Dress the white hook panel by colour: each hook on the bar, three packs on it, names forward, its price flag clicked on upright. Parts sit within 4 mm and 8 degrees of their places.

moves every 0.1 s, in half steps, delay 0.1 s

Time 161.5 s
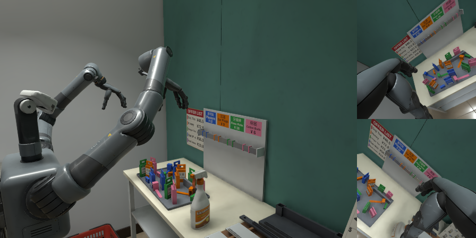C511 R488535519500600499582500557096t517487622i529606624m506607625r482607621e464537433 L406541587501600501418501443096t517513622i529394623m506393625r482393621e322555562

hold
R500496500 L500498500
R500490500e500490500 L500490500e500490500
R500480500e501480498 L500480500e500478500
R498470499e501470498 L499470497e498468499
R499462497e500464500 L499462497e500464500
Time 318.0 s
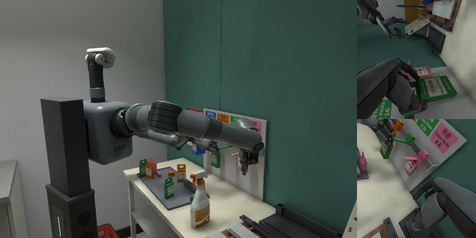C511 R566600498499600500551501586028t517516623i526576625m506544575r487540567e487531430 L545602571571558541443513581031t516487624i526424625m506455564r487458557e419576611

L538498523
L539498524
L539498524
L538498523
L537500520
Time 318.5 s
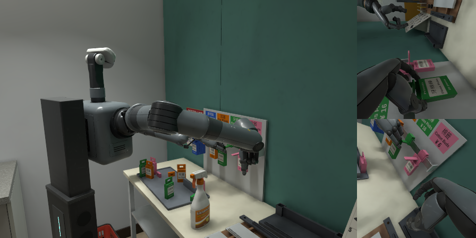C511 R566600498499600500551501586028t517516623i526576625m506544575r487540567e487531430 L555601577571558541443513581031t516487624i526424625m506455564r487458557e425570607

L533500518
L522500514
L509502508
hold
L500502500
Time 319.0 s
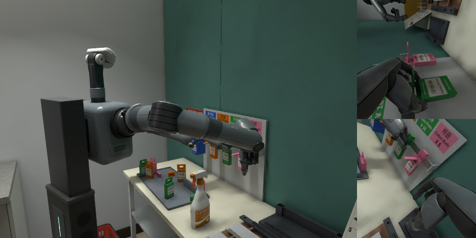C511 R566600498499600500551501586028t517516623i526576625m506544575r487540567e487531430 L560602580571558540443513581031t516487624i526424625m506455564r487458557e429568604

L500500500
hold
Lt502492499i499508499r500499500
Lt501497500i500503500r500499500
Lt500501500i500499500r500501500
Lt500501500i500499500r500501500
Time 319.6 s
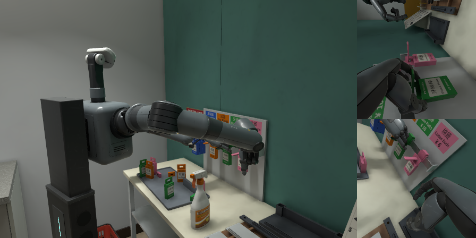C511 R566600498499600500551501586028t517516623i526576625m506544575r487540567e487531430 L560602580571558540443513581033t516489624i526423625m506455564r487458557e429568604

Lt500502500i500498500
Lt500502500i500498500
L498500499t500505500i501493500m500500502r500500502
L490500494t500505500i501492500m500501505r500501505
L478500489m500502507r500501505
L463498480t500501500m500501507r500501506
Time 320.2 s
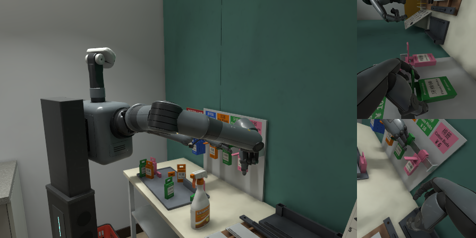C511 R566600498499600500551501586028t517516623i526576625m506544575r487540567e487531430 L559602579571558541443513581042t516494624i527415625m506456567r487459560e427569606

L448496470t501500500m500500505r500501505
L437496469500498500500m500499503
L433498471498494503500m500500502r500500502
L433498487494486510500
L431498509490476517500m500500501
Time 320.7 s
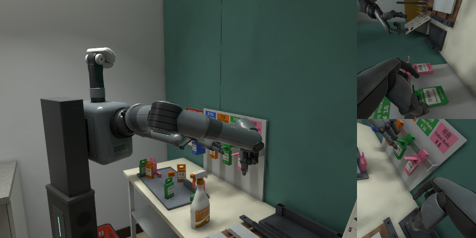C511 R566600498499600500551501586028t517516623i526576625m506544575r487540567e487531430 L542601572567561543439513578043t517494624i527414625m506456574r487460566e418576612

L426502537483464525500
L422504558476454528500
L421504571473450528500
L420504578472450527500e456502529
L418504581472456523500
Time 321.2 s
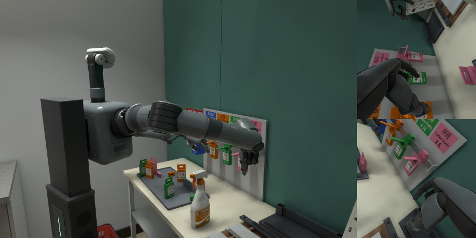C511 R566600498499600500551501586028t517516623i526576625m506544575r487540567e487531430 L520603587533582547411509545043t517494624i527414625m506456575r487460566e407579619

L415504582474460519500
L414504583476466516500
L411504584479470511500
L411506584483474508500
L408506585484480507500
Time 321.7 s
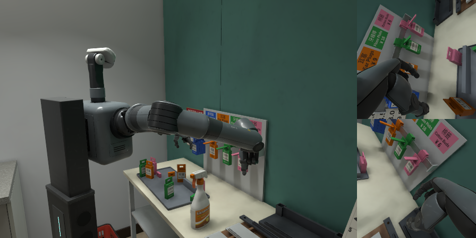C511 R566600498499600500551501586028t517516623i526576625m506544575r487540567e487531430 L498604606512593536402505518043t517494624i527414625m506456575r487460566e385581627

L407504586487484506500
L406504585491488504500e395476515
L407504584493490503500
L407504584493490503500
L407504584493492503500
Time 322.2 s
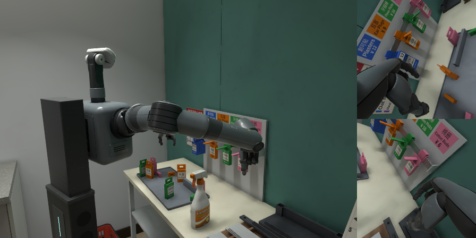C511 R566600498499600500551501586028t517516623i526576625m506544575r487540567e487531430 L472605628505596528400503505043t517494624i527414625m506456575r487460566e356576629

L406504585493492503500
L406502585493490503500
L407504584493490503500
L412504580493492503500
L417502574495492501500
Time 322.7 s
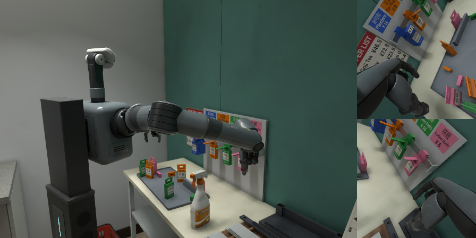C511 R566600498499600500551501586028t517516623i526576625m506544575r487540567e487531430 L446606650501598522400501497043t517494624i527414625m506456575r487460566e333562624

L438502556496494500500
L460502534497496501500
L482500517
L496500507499498502500
hold
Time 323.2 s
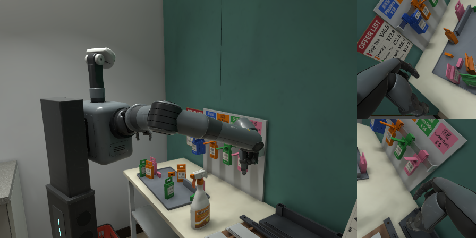C511 R566600498499600500551501586028t517516623i526576625m506544575r487540567e487531430 L434606661500598519400501493043t517494624i527414625m506456575r487460566e327555621

hold
hold
Re502486504
Re503472507
Re504466509
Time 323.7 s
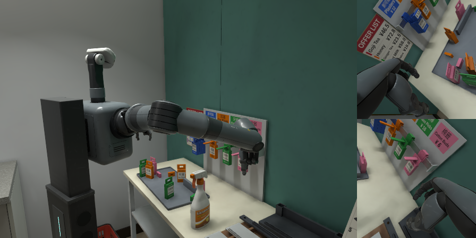C511 R566600498499600500551501586028t517516623i526576625m506544575r487540567e487528430 L435607661499598519400501493043t517494624i527414625m506456575r487460566e327555621

Re504464512
R500502500e503468511
Re503470511
Re505470515
Re505470515
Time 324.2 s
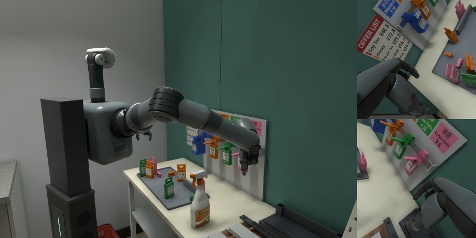C511 R566600498499600500551501586028t517516623i526576625m506544575r487540567e488519434 L435607661499598519400501493043t517494624i527414625m506456575r487460566e327555621

Re503474514
R499500502e502476513
Re502476515
Re502474515
Re502478515
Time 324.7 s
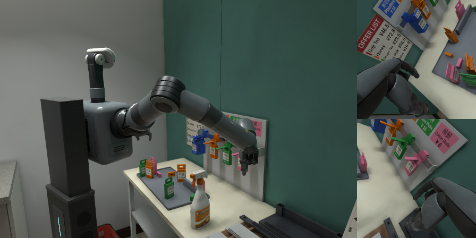C511 R566600498499600499551501586028t517516623i526576625m506544575r487540567e489512438 L435607661499598519400501493043t517494624i527414625m506456575r487460566e327555621

hold
R498500499502500501500
hold
hold
R500474500
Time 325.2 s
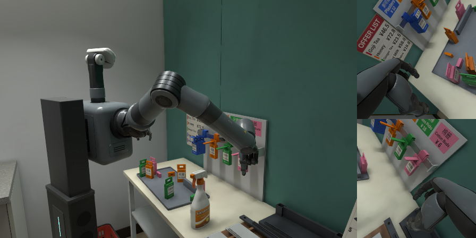C511 R566600498499600500551500586028t517516623i526576625m506544575r487540567e489511439 L435607661499598519400501493043t517494624i527414625m506456575r487460566e327555621

R500446500498498499500t500497500i500503500
R496428502499490497500t500491500i501509500 L498500499
R489426507498480496500t500491500i501509500
R481452512498460492500
R476486516497442489500
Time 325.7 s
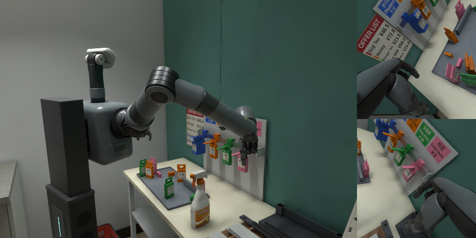C511 R564585499502600499541500591040t517508623i527585625m506544575r487540567e484507438 L434607661499598519400501493043t517494624i527414625m506456575r487460566e327555621

R472506518501434487500
R471514520501430487500
R469516521502428485500
R467516520504428486500
R468514518508428486500
